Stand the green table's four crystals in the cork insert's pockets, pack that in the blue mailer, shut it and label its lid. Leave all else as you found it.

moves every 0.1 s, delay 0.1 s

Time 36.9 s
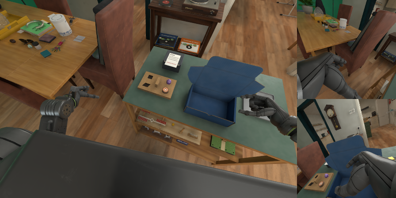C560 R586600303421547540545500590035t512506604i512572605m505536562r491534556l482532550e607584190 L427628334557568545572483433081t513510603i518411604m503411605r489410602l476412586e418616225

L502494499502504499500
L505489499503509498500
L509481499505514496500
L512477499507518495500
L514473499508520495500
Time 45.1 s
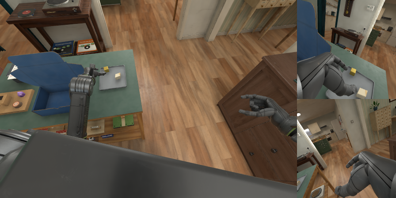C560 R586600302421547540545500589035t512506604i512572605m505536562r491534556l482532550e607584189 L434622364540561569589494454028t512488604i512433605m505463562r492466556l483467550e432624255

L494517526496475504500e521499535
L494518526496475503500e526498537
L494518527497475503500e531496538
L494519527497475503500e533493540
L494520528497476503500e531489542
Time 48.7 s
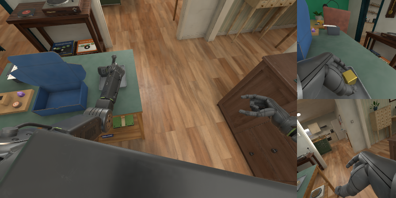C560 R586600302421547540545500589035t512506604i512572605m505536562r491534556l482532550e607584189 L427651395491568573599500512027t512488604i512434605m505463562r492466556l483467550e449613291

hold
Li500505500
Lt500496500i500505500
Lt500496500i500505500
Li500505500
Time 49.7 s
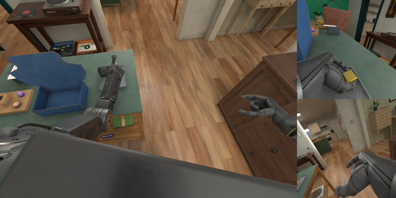C560 R586600302421547540545500589035t512506604i512572605m505536562r491534556l482532550e607584189 L427651395491568572599500512013t512479604i513443605m506463560r492466554l482467548e449613291

L499479498t502479494i503520493m500500497l500500498
L500468488503501502500r500500498
L502462475505503504500m500500497r500500498l501500498
L504464459508505506500m500500497r500500498l501499498
L505470446511506507500e489526439
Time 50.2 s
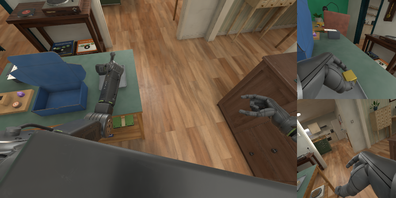C560 R586600302421547540545500589035t512506604i512572605m505536562r491534556l482532550e607584189 L427640389491565575599503510013t512479604i513443605m506463556r492466551l483467546e448618283

L505476439511508506500m500500498r500500498l500500498e484524431
L504480436509510505500t503479494m500500498r500500498l500500498e474518429
L504481436504514503500e461510431
L503482437500517502500e455503434
L504483441496519499500m500499499r500499499l500499499
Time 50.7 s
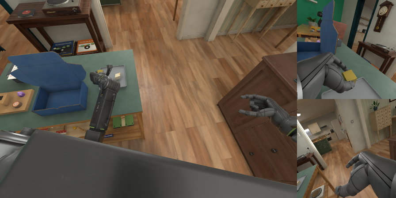C560 R586600302421547540545500590035t512506604i512572605m505536562r491534556l482532550e607584189 L429631365499557582600509495013t512479604i513443605m506463554r492466549l482466544e437625256

L503483446493519498500
L502484451491519497500
L502485455490519497500
L502488462491517497500t504480494r499499499
L502490470493514497500
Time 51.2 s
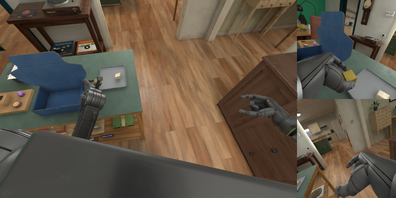C560 R586600303421547540545500590035t512506604i512572605m505536562r491534556l482532550e607584190 L431625344523566571595502468013t513479604i513443605m506462553r492465547l482465543e422621237

L501493480495509498500
hold
L500498496
hold
hold
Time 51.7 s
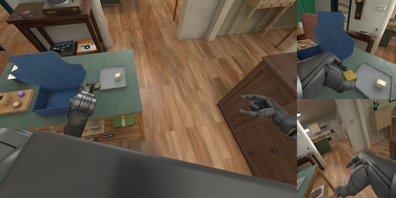C560 R586600302421547540545500589035t512506604i512572605m505536562r491534556l482532550e607584190 L432624340528568567592500462014t513479604i513443605m506462553r491465547l482465543e418618233

B499502500
B498508500
B495518500
B491530499
B488540499
B486549499
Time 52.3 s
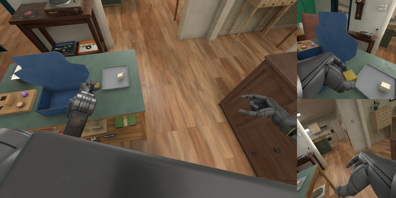C560 R585601302421547539545500590035t512506604i512572605m505536562r491534556l482532550e603584189 L431623340527569567593500462014t513479604i513443605m506462553r491465547l482465543e413618233

B484556500
B482561499
B481565499
B480566499
B480566499
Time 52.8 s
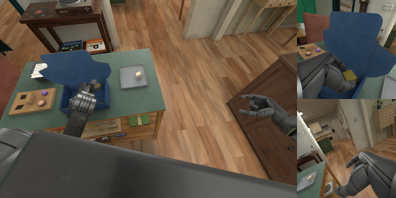C560 R586600302421547540545500589035t512506604i512572605m505536562r491534556l482532550e607584190 L432624340528568567593500462014t513479604i513443605m506462553r491465547l482465543e418618233

B481563499
B483558499
B485551499
B487544499
B490535500
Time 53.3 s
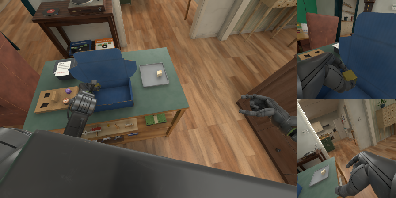C560 R587600302421547540545499589035t512506604i512572605m505536562r491534556l482532550e608584190 L432624340528568567592500462014t513479604i513443605m506462553r491465547l482465543e419618233

B493524500
B496512500
hold
hold
hold
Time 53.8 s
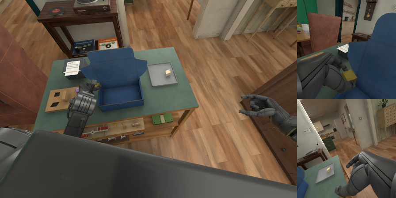C560 R586600302421547540545500589035t512506604i512572605m505536562r491534556l482532550e607584190 L432623340528568567592500462014t513479604i513443605m506462553r491465547l482465543e418618233

hold
hold
L484503500500498500500
L471505501500495500500
L454509502500493500500e486492494
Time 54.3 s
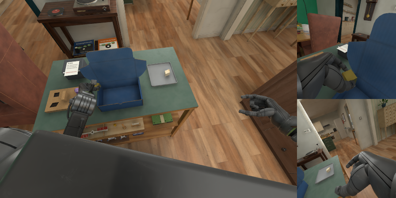C560 R586600302421547540545500589035t512506604i512572605m505536562r491534556l482532550e607584190 L430624340527568568593500463014t513479604i513443605m506462553r491465547l482465543e417618233

L442511503500491500500e483491495
L434513503500490500500e482490496
L431513503500489500500e484491498
L430513503500488500500e485492501
L430513503500488500500e486493504
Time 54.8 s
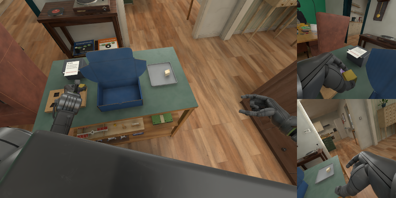C560 R586600302421547540545500589035t512506604i512572605m505536562r491534556l482532550e607584190 L404629342518568571597499476014t513479604i513443605m506462553r491465547l482465543e411614231

L430513503500488501500t501480494r500499500e487493507
L430513504500488501500e487494510
L431514504500488501500e487495513
L433515503500489500500e488496515
L439517503500490500500e490497516
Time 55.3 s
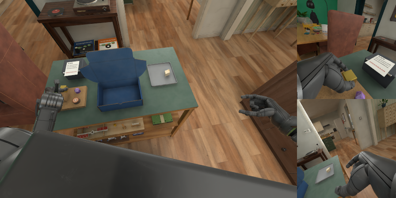C560 R586600302421547540545500589035t512506604i512572605m505536562r491534556l482532550e607584190 L376635344507569572600500491013t512479604i513443605m506462553r491464547l482465543e405611235

L447519502500491500500e494498516
L463524501e499502513
L479526500e504505510
L492520499499498501500t503480494e506505506
L498511499e504503503
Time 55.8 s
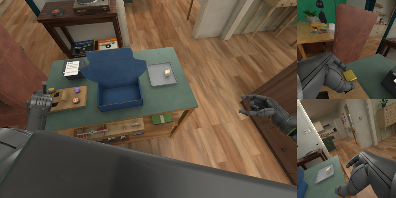C560 R586600302421547540545500589035t512506604i512572605m505536562r491534556l482532550e607584189 L361643344501569573600499499013t512479604i513443605m506462553r491464547l482465543e404612239

L500504499500499500500
hold
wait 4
L501499500
hold
Lt504480494
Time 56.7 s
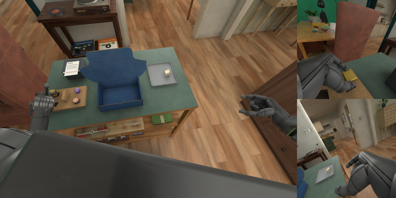C560 R586600302421547540545500589035t512506604i512572605m505536562r491534556l482532550e607584190 L361645344500569573600500500013t512479604i513443605m506462553r491464547l482465543e405612240

hold
hold
L501500499503501501500
L502503499509503502500
L502506499512504502500
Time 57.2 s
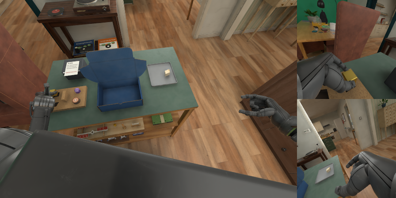C560 R586600302421547540545500589035t512506604i512572605m505536562r491534556l482532550e607584189 L361645345500568574600500499014t513479604i513443605m506462553r491464547l482465543e406613239

L502507499
L501507499
L501506499
L500506499
L500506499
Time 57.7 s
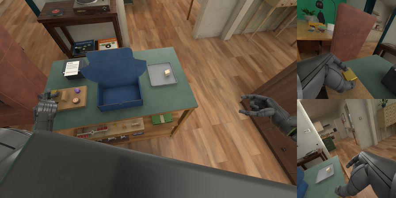C560 R586600302421547540545500589035t512506604i512572605m505536562r491534556l482532550e607584190 L362648345502560580600502496014t513479604i513443605m506462553r491464547l482465543e409615238

L500506500
L500499500
hold
hold
hold
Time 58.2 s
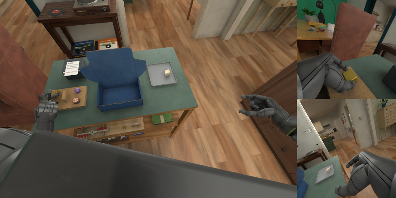C560 R586600302421547540545500589035t512506604i512572605m505536562r491534556l482532550e607584190 L362648345502560580600502496014t514479605i513444605m506462553r491464547l482465543e410615238

hold
hold
L500500500t502479493
L500501500
L500502500
hold
